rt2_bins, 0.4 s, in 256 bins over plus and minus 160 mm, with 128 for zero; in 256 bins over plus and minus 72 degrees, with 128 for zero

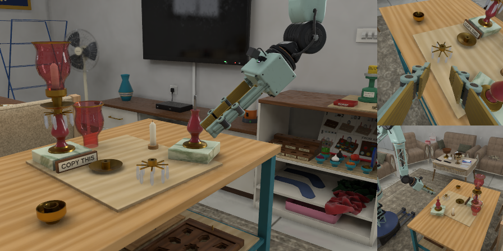R 761 256 150, 46 59 -67, 80 -61 1, 45. Base. Camera 248 1016 390, 60 -76 -26, -79 -62 0

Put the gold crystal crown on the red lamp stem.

0 156 174 120 127 129 136 189 128 128 128
